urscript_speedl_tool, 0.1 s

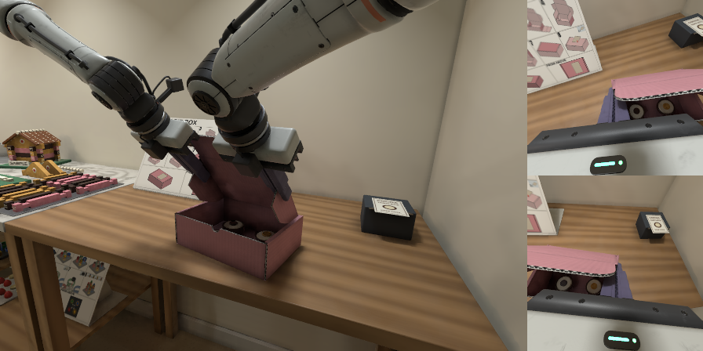R 44 150 478, 37 70 61, 85 0 -52, 2. L -139 151 590, 37 70 61, 85 1 -53, 2. Base. Camera 301, 1 24 97, 100 -4 0

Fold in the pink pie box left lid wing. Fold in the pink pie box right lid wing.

speedl(in_tool([-0.077, -0.001, 0.010, 0.00, 0.68, 0.04]), a=5) # right
rq_move(255) # right
speedl(in_tool([-0.080, 0.000, 0.014, -0.01, 0.68, 0.03]), a=5) # left
rq_move(255) # left
set_base([0.000, 0.000, 0.00])
